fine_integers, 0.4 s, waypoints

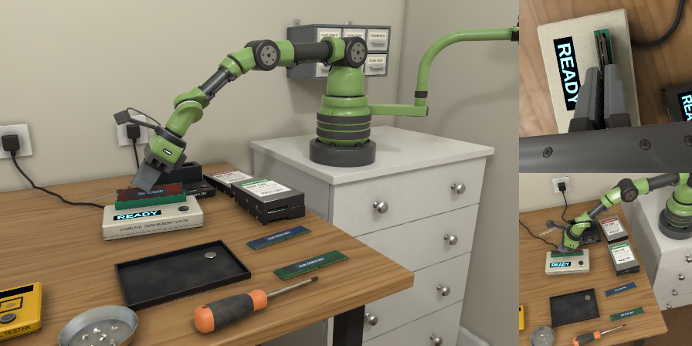R 398 -360 86, 34 -46 -82, -80 -60 0, 4. Camera 1043 106 332, -91 -30 -29, -31 95 -1
39750,-35954,8626,24650,-12372,7832,416

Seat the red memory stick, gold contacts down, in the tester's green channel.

39619,-35858,7746,24651,-12368,7834,0
